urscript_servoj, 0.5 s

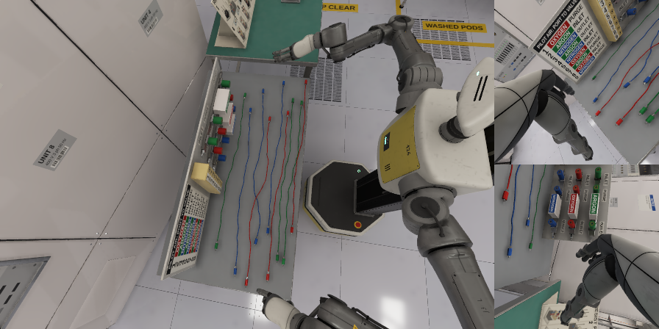R joints -7 74 4 136 31 -51 -11, 559 -469 1030, 63 -50 -59, 66 75 7, 104, tips 9 -10 133, 25 112 135, 7 113 135, -11 113 131. L joints 61 121 -75 124 94 -32 6, 476 568 1024, 3 10 -99, -97 25 0, 73, tips 9 10 133, 17 -112 134, 7 -47 81, -11 -44 72. Torso joints 682. Base. Camera 546 369 1877, 12 -29 -95, -98 -16 -7
servoj([-0.1198, 1.2886, 0.0718, 2.3741, 0.5428, -0.8942, -0.1952]) # right
rq_move(0) # right
set_thumb([0.009, -0.010, 0.133]) # right
set_index([0.025, 0.112, 0.135]) # right
set_middle([0.007, 0.113, 0.135]) # right
set_ring([-0.011, 0.113, 0.131]) # right
servoj([1.0580, 2.1137, -1.3148, 2.1666, 1.6443, -0.5641, 0.1129]) # left
rq_move(75) # left
set_thumb([0.009, 0.010, 0.133]) # left
set_index([0.017, -0.112, 0.134]) # left
set_middle([0.007, -0.047, 0.081]) # left
set_ring([-0.011, -0.044, 0.072]) # left
set_torso([0.682])
set_base([0.000, 0.000, 0.0000])

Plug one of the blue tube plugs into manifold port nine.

servoj([0.0860, 1.2017, 0.1118, 2.3930, 0.8111, -1.3942, 0.2659]) # right
servoj([1.0570, 2.1135, -1.3162, 2.1668, 1.6429, -0.5617, 0.1133]) # left
rq_move(74) # left
set_index([0.017, -0.113, 0.135]) # left
set_base([0.000, 0.000, -0.0004])
